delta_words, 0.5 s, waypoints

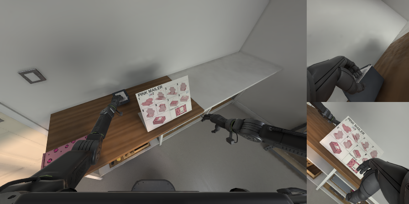R 311 527 280, -9 99 15, -49 -17 86, 62, tips 12 2 104, 18 77 105, 4 76 105, -11 77 102, -23 78 91. L -266 634 571, 11 74 66, -12 67 -73, 20, tips 13 -22 104, 18 -54 105, 3 -55 105, -10 -54 102, -23 -57 92. Base. Head 0 49. Camera 1570, 0 75 66, 100 0 0

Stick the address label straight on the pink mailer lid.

R right 0 open 1t500500499m500499501r500500500l500499500 L right 0 close 20t500494499i500506499m500505499r500507499l500510500 B500500500
